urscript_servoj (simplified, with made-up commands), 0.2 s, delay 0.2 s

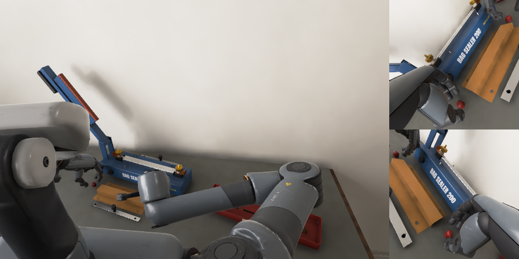R joints 71 53 -86 141 31 -86 99, 432 2 42, 5 0 -100, 99 16 5, 27, tips 17 25 124, 25 69 125, 6 69 125, -13 40 67. L joints 4 84 -12 131 74 -48 3, 505 266 41, 9 3 -100, -75 66 -5, 28, tips 17 -24 123, 25 -69 125, 6 -69 124, -13 -40 67. Torso joints 530. Camera -93 -185 673, 83 9 -55, 10 -99 -2
right: servoj([1.2471, 0.9307, -1.4939, 2.4630, 0.5467, -1.4975, 1.7313])
right: rq_move(182)
right: set_thumb([0.017, 0.025, 0.124])
right: set_index([0.025, 0.069, 0.125])
right: set_middle([0.006, 0.069, 0.125])
right: set_ring([-0.013, 0.040, 0.067])
left: servoj([0.0753, 1.4620, -0.2069, 2.2825, 1.2895, -0.8462, 0.0460])
left: rq_move(181)
left: set_thumb([0.017, -0.024, 0.123])
left: set_index([0.025, -0.069, 0.125])
left: set_middle([0.006, -0.069, 0.124])
left: set_ring([-0.013, -0.040, 0.067])
set_torso([0.530])

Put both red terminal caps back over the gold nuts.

right: servoj([1.2166, 0.9218, -1.5277, 2.4394, 0.4899, -1.4768, 1.7351])
right: set_thumb([0.016, 0.024, 0.124])
left: servoj([0.0735, 1.4321, -0.2472, 2.2627, 1.2546, -0.8253, 0.0336])
left: rq_move(180)
left: set_index([0.026, -0.069, 0.125])
left: set_ring([-0.013, -0.040, 0.066])
